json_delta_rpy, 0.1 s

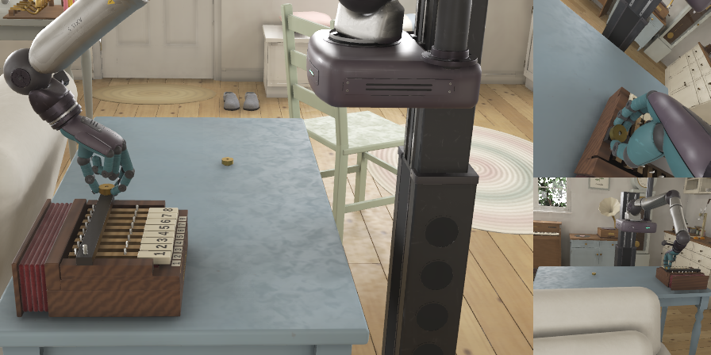R 514 117 903, 0 0 -100, -100 3 0, 19, tips 15 30 124, 24 64 125, 7 63 125, -10 40 61, -21 40 55. Base. Camera 297 1425 1431, -5 -93 -36, -100 4 2

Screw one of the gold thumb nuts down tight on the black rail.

{"arm": {"rotation": {"roll": 0.1, "pitch": -0.2, "yaw": -10.6}, "grip": 0.04, "little": {"little_x": -0.2, "little_y": 0.2, "little_z": -1.3}}}
